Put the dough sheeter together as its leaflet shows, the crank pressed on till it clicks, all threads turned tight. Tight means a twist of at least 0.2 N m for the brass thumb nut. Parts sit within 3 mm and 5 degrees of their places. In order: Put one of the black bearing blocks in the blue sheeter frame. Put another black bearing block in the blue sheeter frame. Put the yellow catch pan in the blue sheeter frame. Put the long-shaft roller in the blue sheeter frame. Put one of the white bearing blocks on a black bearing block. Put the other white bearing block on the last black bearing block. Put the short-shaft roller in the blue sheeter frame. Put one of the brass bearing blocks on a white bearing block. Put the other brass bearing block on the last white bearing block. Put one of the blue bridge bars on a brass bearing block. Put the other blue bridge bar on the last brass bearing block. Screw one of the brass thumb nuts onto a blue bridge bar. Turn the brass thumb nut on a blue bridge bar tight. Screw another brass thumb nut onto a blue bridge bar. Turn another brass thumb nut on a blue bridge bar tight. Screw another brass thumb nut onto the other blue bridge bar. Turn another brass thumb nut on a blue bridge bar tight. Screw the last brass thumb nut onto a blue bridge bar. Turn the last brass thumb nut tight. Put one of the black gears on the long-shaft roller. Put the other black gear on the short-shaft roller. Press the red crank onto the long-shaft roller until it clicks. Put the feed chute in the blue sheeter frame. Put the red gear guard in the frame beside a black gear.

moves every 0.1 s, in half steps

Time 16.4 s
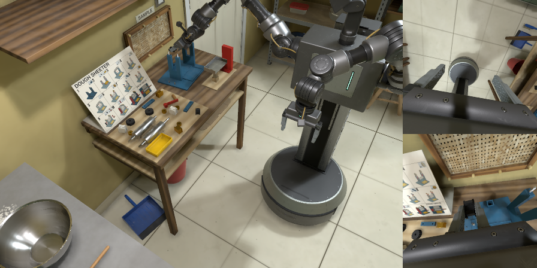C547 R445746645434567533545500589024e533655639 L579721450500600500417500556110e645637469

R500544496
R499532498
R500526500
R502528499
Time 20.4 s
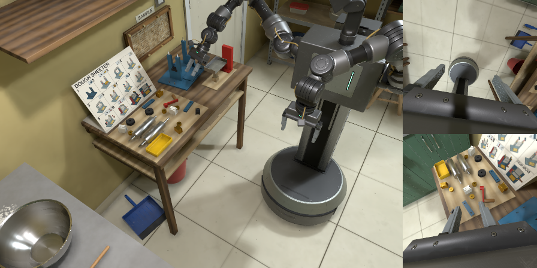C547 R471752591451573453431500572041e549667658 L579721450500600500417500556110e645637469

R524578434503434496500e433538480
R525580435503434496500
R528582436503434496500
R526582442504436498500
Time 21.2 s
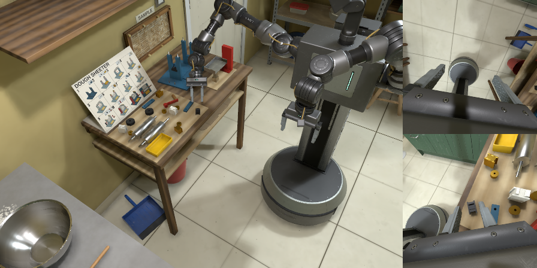C547 R480781570500576435400501501041e521686646 L579721450500600500417500556110e645637469

hold
hold
hold
hold
R500518500
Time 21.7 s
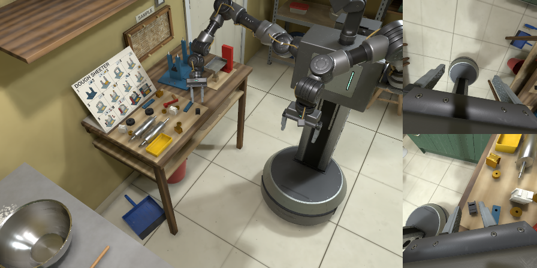C547 R480781570500577436400500500041e520686645 L579721450500600500417500556110e645637469

R500538500
R498550501
R498550501
R499546498
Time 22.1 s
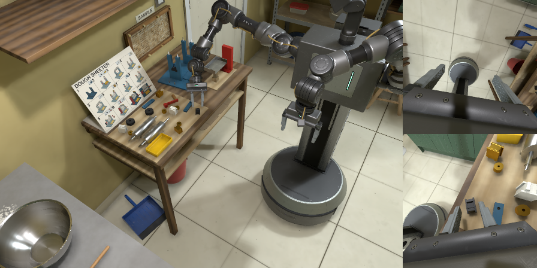C547 R480790570500577436400500500041e517692643 L579721450500600500417500556110e645637469

R500538500
R500522500
hold
R500500500
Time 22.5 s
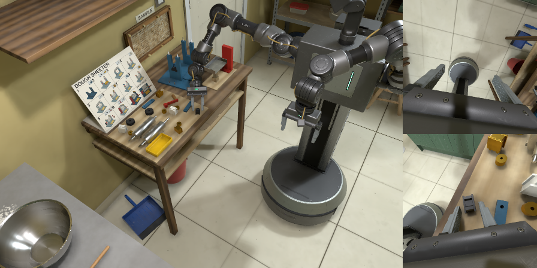C547 R480796570500577436400500500041e515695641 L579721450500600500417500556110e645637469

R500500500500500500460
hold
hold
hold
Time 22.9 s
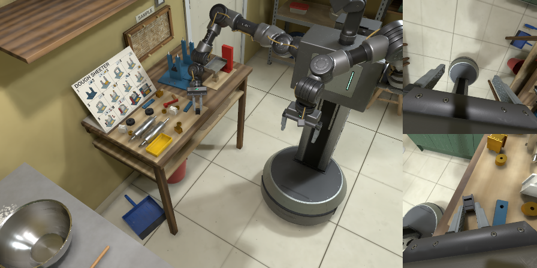C547 R479796570500577436400500500024e515695641 L579721450500600500417500556110e645637469

hold
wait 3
R500472500
R501442502
R497420508500504500500
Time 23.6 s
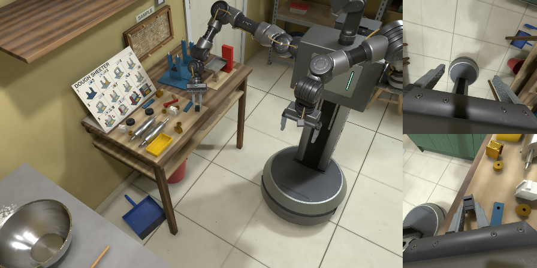C547 R479788570500577436400500501024e517691642 L579721450500600500417500556110e645637469

R492410515503510501500e536450525
R481398531504520500500e550440532
R472390548507528501500e558432530
R464386561509534500500
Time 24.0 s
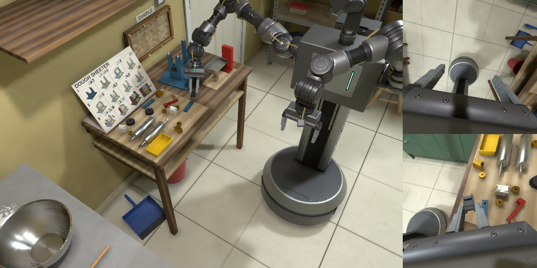C547 R474767578489579440401499517024e527679649 L579721450500600500417500556110e645637469

R464388565510538502500
R461394573510542502500
R459398583510546502500
R459414596510552502500
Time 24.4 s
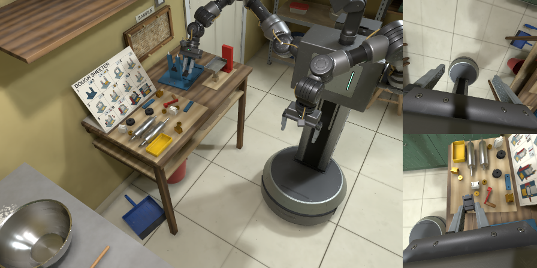C547 R466745594471583452412496547024e540664652 L579721450500600500417500556110e645637469

R460430609508558503500
R466454620506564504500
R472474628504566505500
R479488634503568505500
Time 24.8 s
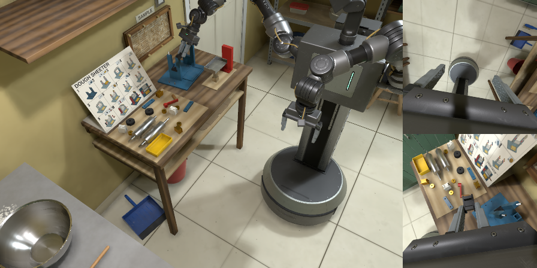C547 R459736620451583474442492581024e551657654 L579721450500600500417500556110e645637469

R487496638501570506500
R496504639499570507500
R507512638497568508500
R518518637495568509500
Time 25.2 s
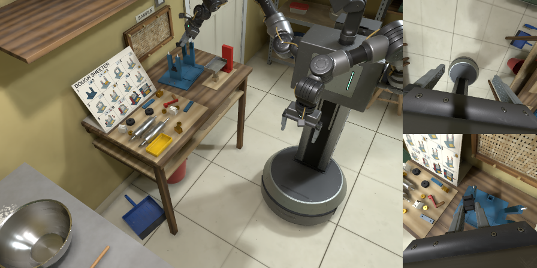C547 R459737649440580500489493599024e558658658 L579721450500600500417500556110e645637469

R526524636495570509500e530524526
R531528631495566509500
R530528621493560510500
R526524594494548507500
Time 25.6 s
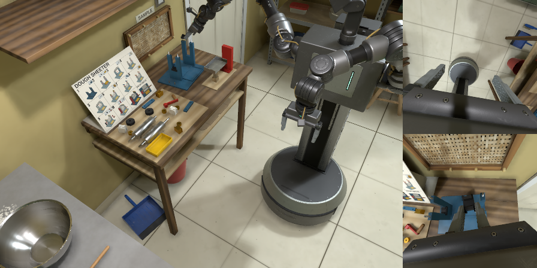C547 R465742676440577523535499594024e563664663 L579721450500600500417500556110e645637469

R521518563497534504500
R513510533498518501500
hold
hold
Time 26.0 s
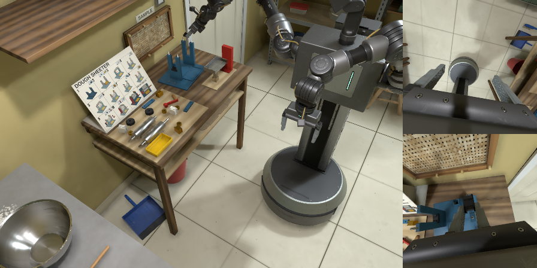C547 R467744682443577529545500589024e564666664 L579721450500600500417500556110e645637469

hold
hold
R499522498
R498544496500502500500
R496546497
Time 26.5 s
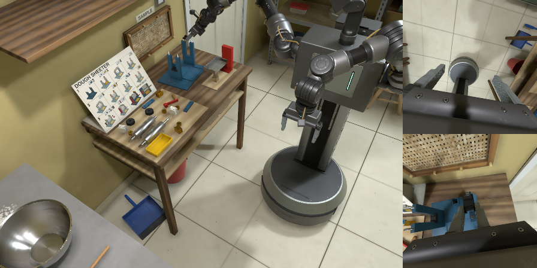C547 R467750682443577529546500589024e562668665 L579721450500600500417500556110e645637469

R498534501500500500500
R502526499
R502526499
R502544499
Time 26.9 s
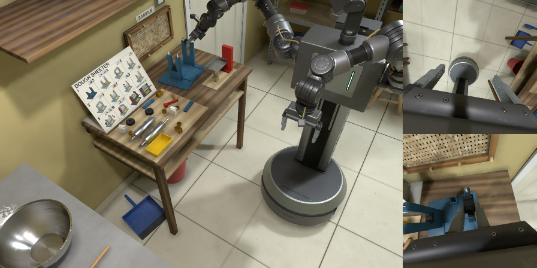C547 R467756682443577529546500589024e561672666 L580721450500600500417500556110e645637469

R498562501
R498568501
R500568500
R500562500e486544509
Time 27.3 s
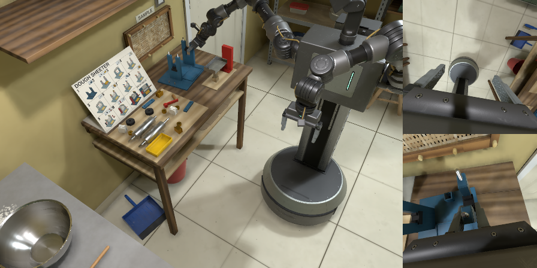C547 R467771682443577529546500589024e558679667 L579721450500600500417500556110e645637469

R500554500
R500540500
R500528500
R500514500
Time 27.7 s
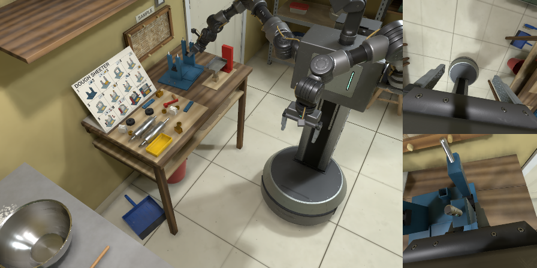C547 R467778682443577529546500589024e556686668 L579721450500600500417500556110e645637469

hold
hold
R500502500500500500513
hold
hold
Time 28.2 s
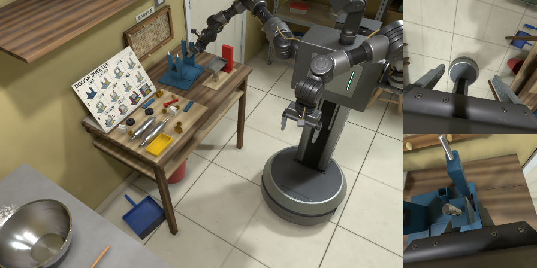C547 R467779682443577529546500589037e555686668 L579721450500600500417500556110e645637469

hold
R513492494
R534480482
R557460471497500495500
